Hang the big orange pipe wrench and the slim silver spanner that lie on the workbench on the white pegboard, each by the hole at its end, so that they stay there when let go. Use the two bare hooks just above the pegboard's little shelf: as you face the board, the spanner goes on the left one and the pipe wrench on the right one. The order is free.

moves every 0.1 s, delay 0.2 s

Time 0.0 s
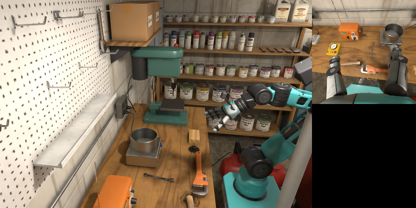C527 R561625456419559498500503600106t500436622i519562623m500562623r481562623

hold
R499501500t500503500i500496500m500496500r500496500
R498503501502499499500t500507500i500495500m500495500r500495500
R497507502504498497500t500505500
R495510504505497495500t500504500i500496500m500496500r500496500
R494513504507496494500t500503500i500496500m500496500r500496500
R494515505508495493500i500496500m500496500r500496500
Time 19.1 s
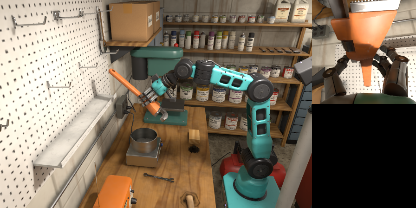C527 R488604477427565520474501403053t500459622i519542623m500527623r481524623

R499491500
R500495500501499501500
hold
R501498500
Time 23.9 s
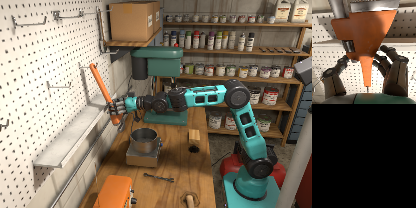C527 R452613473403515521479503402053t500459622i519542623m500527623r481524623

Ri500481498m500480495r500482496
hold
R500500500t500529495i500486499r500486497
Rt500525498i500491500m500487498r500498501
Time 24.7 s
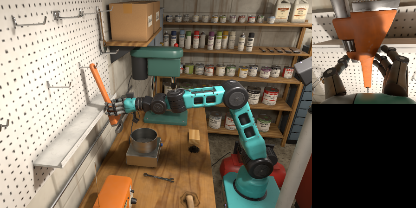C527 R450613473403514521479502402054t500461622i519545624m500530624r481528625

Rt500483497r500521489
Ri500510492r500511492
Rt500495498
Rt500499499m500499500
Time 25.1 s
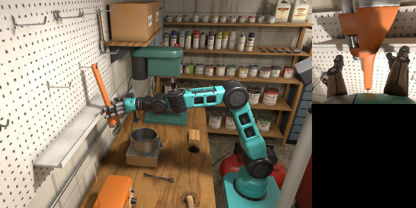C527 R451613473403514521479502402106t500440623i519579615m500561624r481581612

R504500499t500504499m500495500
R509499498t500507499m500491500
R516497496t500510499m500490500
R523498495t500510499m500489499
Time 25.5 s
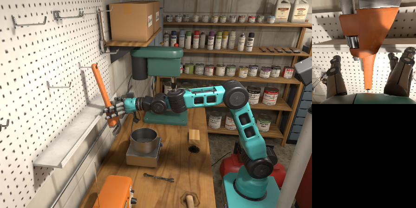C527 R452613473403514521479502402104t500440623i519586609m500559624r481586609

R530500494500500499500t500509500m500489500
R533506494499500497500t500507500m500489500
R532514495498500494500t500506500m500489500
R529523496498501491500t500506500m500489500
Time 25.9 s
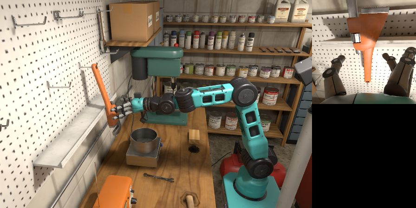C527 R461613471403515521479503402082t500450622i519586608m500547623r481586609

R524534498497501488500t500507500m500489500
R519543500496500486500t500508500m500488500
R518549502496500484500t500509500m500488500
R519550502496501483500t500509500m500490500
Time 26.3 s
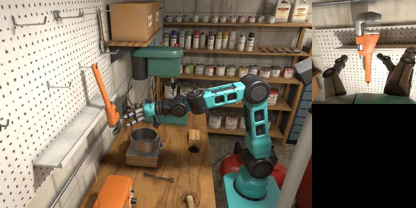C527 R473622469406527521479502402064t500456622i519586608m500534623r481586609

R521550502495501483500t500508500m500495500
R523549501495501483500t500507500m500496500
R526548501495501483500t500508500
R528547500495502483500t500509500
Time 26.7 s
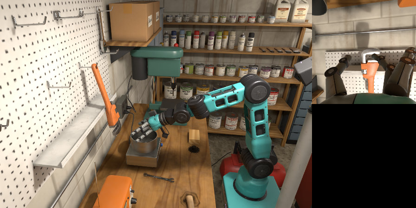C527 R483647470417552519478501402043t500465622i519586608m500523623r481586609

R530545500495502482500t500502499m500498499
R532543499495502482500t500508498i500499501m500488496r500499501
R534541499495502483500t500503499i500499500m500500499r500500499
R534540499496501483500t500505500m500502501
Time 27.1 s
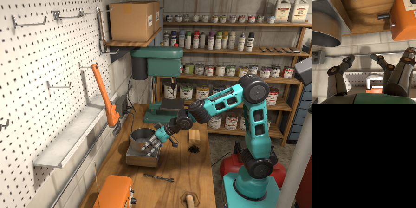C527 R496667471434573517476500403033t500472622i519586608m500520623r481586609

R530540499496501484500t500504499m500498500r500500499
R524540498496502485500t500510498i500499501m500487496r500499501
R517540499496502487500t500502500i500503497m500502500r500503498
R510541500496502488500i500503497
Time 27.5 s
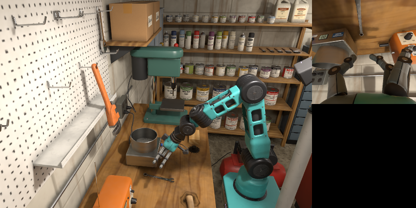C527 R510685470453587513474500404025t500477621i519582612m500517622r481583611

R504541500497502489500m500510503
R499539500497501491500t500498501i500503497r500503497
R498533501498501493500i500506495
R498526501498501494500
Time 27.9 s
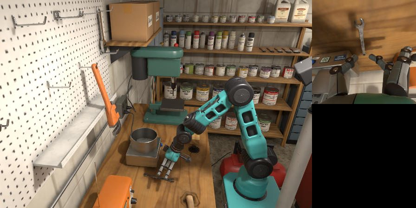C527 R515700470468594510471500404025t500479621i519582612m500519622r481584610

R499518500499500496500i500503497r500503497
R499511500499500498500i500502498
hold
R500501500i500503497
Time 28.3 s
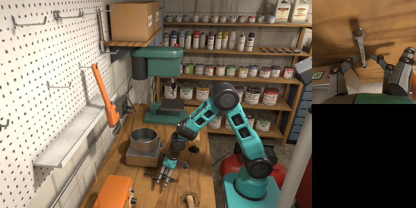C527 R514712470476597508470500405028t500478622i519585609m500521623r481584610

hold
hold
Ri500502498
R500500501
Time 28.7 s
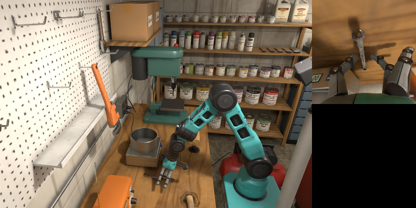C527 R514713470477597507470500405028t500478622i519584610m500521623r481584610

R501502502
R502503503500499499500
R502504503
R502504502500499500500i500502498
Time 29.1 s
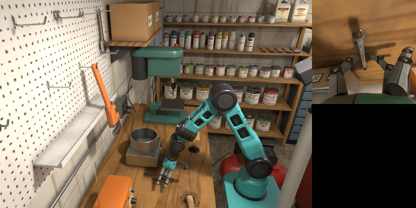C527 R514714470477597507470500405028t500478622i519584611m500521623r481584610

R502505502
R501505501500499500500
R500506501i500502498
R500506500
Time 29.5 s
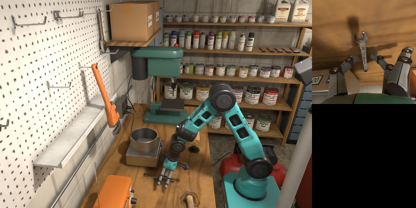C527 R515716471477597507471500404028t500478622i519583611m500521623r481584610

R500505500
R500505500i500502498
R500506500
R500506500i500504496
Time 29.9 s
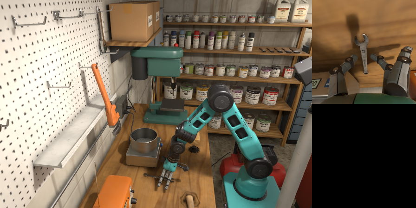C527 R515718471477597507472500404028t500478622i519582612m500521623r481584610

R500505500
R500505500
R500506500
R500506500
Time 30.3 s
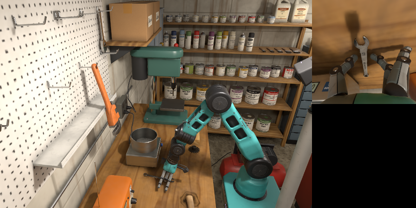C527 R515720471477597507472500404028t500478622i519582612m500521623r481584610

R500500500
hold
hold
hold
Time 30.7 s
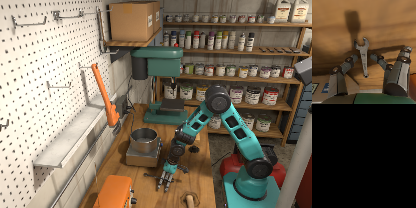C527 R515721471477597507472500404028t500478622i519582612m500521623r481584610

hold
hold
Rt500504500m500496500r500502498
Rt500505500m500495500
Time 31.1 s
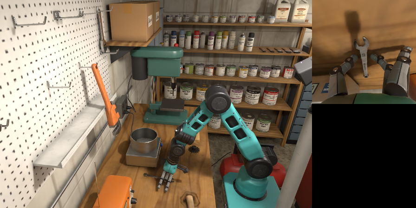C527 R515721471477597507472500404028t500478622i519582612m500521623r481584610

Rt500505500
Rt500505500m500495500
R500501500t500505500m500495500
Rt500505500m500495500
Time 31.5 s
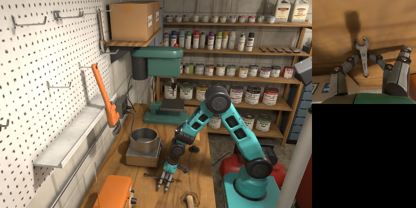C527 R515721471477597507472500404021t500482622i519582612m500517623r481584611

Rt500505500m500495500
Rt500505500m500495500
Rt500505500m500495500
Rt500505500m500499500
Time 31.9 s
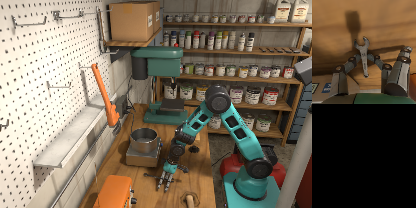C527 R515721471477597507472500404013t500485622i519582612m500512623r481584611

Rt500505498m500492497r500502498
Rt500506497i500503498m500490495r500501499
R500501499t500507497i500502498m500489496
Ri500501499r500500499
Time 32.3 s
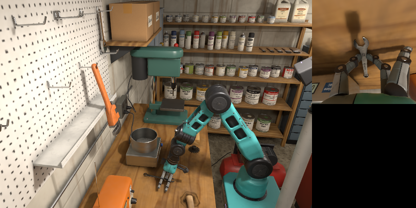C527 R515721471477597507472500404006t500489622i519582612m500509623r481584611

Rt500505498m500491496r500499500
Rt500505498i500496503m500490495
R500501501t500506498m500488495r500501499
Rt500507497i500496503m500487494
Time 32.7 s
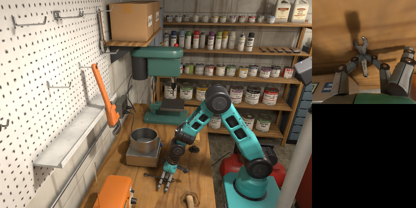C527 R515720471477597507472500404001t500491621i519583611m500507622r481580614

Rt500508496i500496503m500486493r500502498
Rt500509496m500485492
Ri500497502m500483491
Rt500510495m500482490r500502498
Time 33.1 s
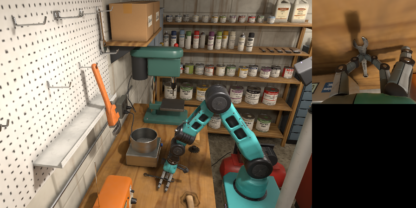C527 R515720471477597507472500404001t500491621i519579614m500507622r481578615

Rt500511495i500498501m500481490
Rt500512494i500498501m500480489
Rt500513494i500498501m500479488r500503498
Rt500514493i500498501m500478487r500503498
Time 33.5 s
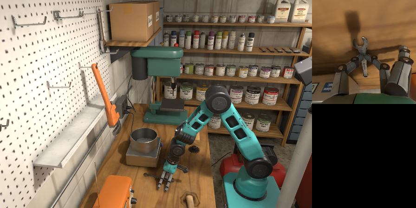C527 R515720471477597507472500404001t500492621i519576616m500507622r481576616

Ri500498501m500476486
R500501500t500515492i500498501m500475485r500501499
Rt500516492i500498501m500474484
R500500500t500517491i500498501m500473483r500499500
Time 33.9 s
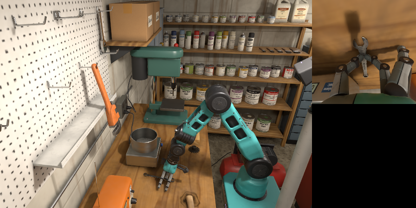C527 R515720471477597507472500404000t500492621i519574617m500507622r481578615

R500499500t500518490i500498501m500472482r500498502
R501497500i500497502m500471480r500495503
R501492500501500501500t500514492i500497502m500477486r500494504
R503486500501500503500t500510495i500496502m500483491
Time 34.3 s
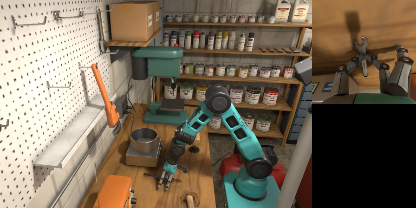C527 R515720471477597507472500404000t500491621i519572618m500506623r481577615

R505481499501499505500i500495502r500495503
R508475499501499506500i500496502
R509470499502499508500
R511466498502498510500
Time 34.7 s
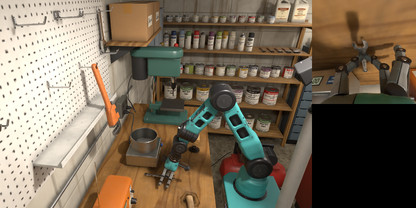C527 R517714471472596508473500404000t500491621i519567621m500506623r481571620

R511465498502498511500
R507464497503498511500t500512494m500481489
R501463496504498511500t500514492m500478486
R494462493505497511500t500517491m500474483
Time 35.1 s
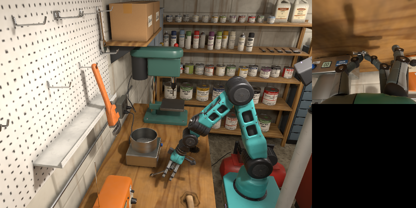C527 R520701470460591509475499403000t500491621i519565622m500506623r481570620

R486462491506496512500t500519489m500471480
R478462487506495512500t500521487m500468476
R472460484507495512500t500524485m500466473r500499500
R471459481507495512500
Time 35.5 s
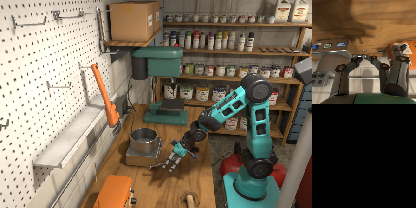C527 R516682467443581514480503402000t500491621i519565622m500506623r481569620

R472458478506496513500r500499500
R475457477505496513500r500498501
R478456476505496513500
R481455475504496513500
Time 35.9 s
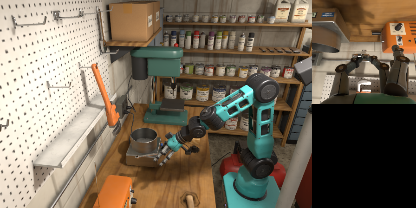C527 R505667460430569516485508401000t500491621i519565622m500506622r481568621

R484455473503497513500
R486455473502497513500
R487455472501497512500
R486455473501497512500
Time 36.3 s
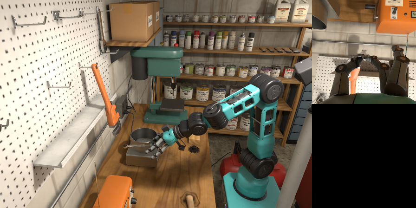C527 R497647449417554516489512401000t500491621i519565622m500506622r481567622

R483457474501498511500
R479459476500498511500
R474460477499498510500
R470460479499498510500
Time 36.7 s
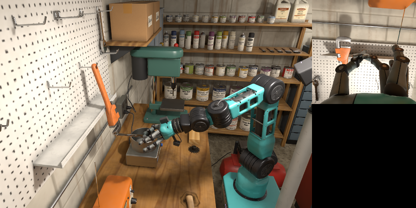C527 R489625435408537513491511401000t500491621i519565622m500506622r481566622

R467461479499499510500
R467462480499499510500
R468464481499499509500
R473467484500499509500
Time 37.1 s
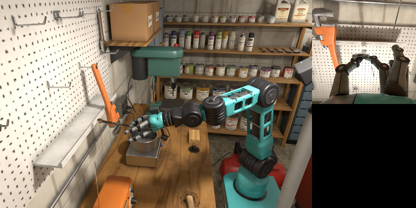C527 R477610427404526510492509401000t500491621i519565622m500506622r481566622

R478473486500499507500
R485479490500499506500
R490487494499499504500
R495493497
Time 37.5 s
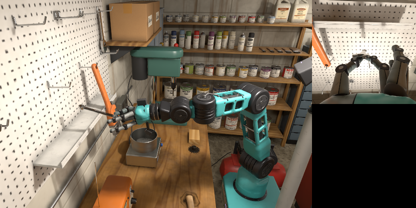C527 R465596420401514509492507401000t500491621i519565622m500506622r481566622

R498498499500500501500
hold
R500500500
hold
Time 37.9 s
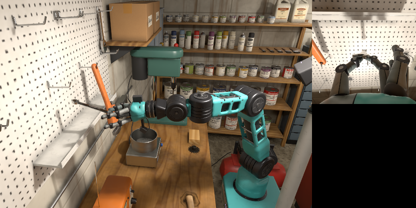C527 R463592418401511508492506400000t500491621i519565622m500506622r481566622

R500499499500500502500
R501498499500500504500
R503496498501499507500
R504494497501499510500
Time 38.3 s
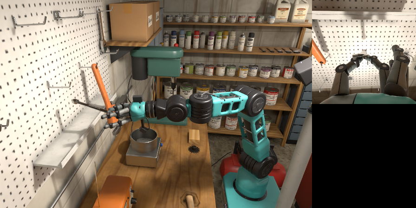C527 R463592418401509508492506400000t500491621i519565622m500506622r481566622

R504493495501499513500
R503492495502499515500
R503491495502499515500
R501491495501499514500
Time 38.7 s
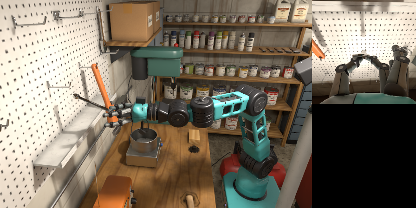C527 R464590416400496507493506400000t500491621i519565622m500506622r481566622

R498491496501499512500
R494490498501499508500
R491489499500500505500
R489491500
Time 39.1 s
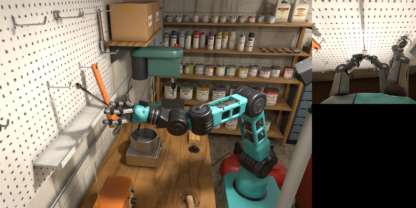C527 R464585414403474505493507400000t500491621i519565622m500506622r481566622

R490496500
R493500501
R494505501
R496506501
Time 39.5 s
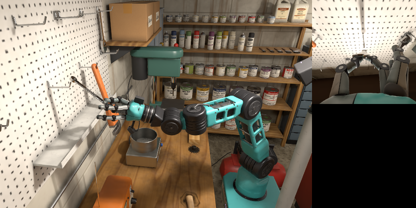C527 R460582414404472505493506400000t500491621i519565622m500506622r481566622

R497507500500500501500
R496508500501500502500
R495510500501500503500
R493512500500500505500
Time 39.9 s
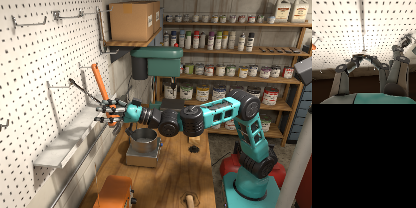C527 R459584414404471505493506400000t500491621i519565622m500506622r481566622

R490514500500501508500
R487515500500502512500
R484516500500502515500
R481516500501501516500
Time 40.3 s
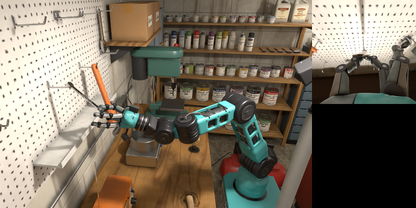C527 R455590415408462506492506401000t500491621i519565622m500506622r481566622

R479515500501501517500
R477513500500502517500
R476512500500502517500
R475510501501501516500t500521487m500468476r500499500
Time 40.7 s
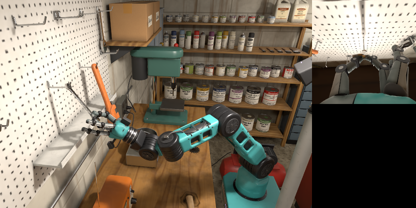C527 R447596415419442507489504401000t500491621i519565622m500506622r481566622

R479509501501501513500t500522486m500467475
R486505501500500510500t500524485m500466473
R492503500500500506500
hold
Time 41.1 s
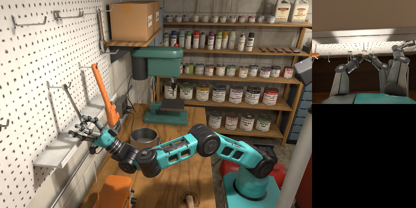C527 R438600415433426508486501401000t500491621i519565622m500506622r481565622

R499500499
hold
hold
Rt500517490m500473482
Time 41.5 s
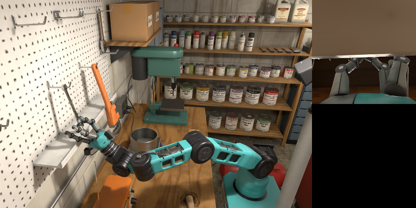C527 R436601415436424508486501401000t500491621i519565622m500506622r481565622

Rt500505500i500499501m500489495r500499501
Rt500476507i500498501m500515505r500498501
Rt500457505m500542505
Rt500450501i500498501m500550504r500498501
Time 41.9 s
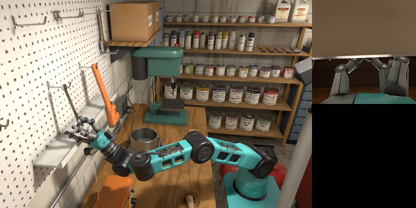C527 R436601415436424508486501401000t500491621i519565622m500506622r481565622

Rt500460496m500538499
Rt500476494m500521496
Rt500486495m500514495
Rt500493497
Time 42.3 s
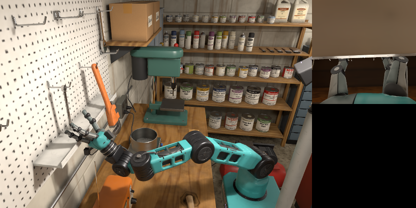C527 R436601415436424508486501401085t500449627i519563623m500549628r481563623

hold
R501501500
R504502500
R509504499500500499500
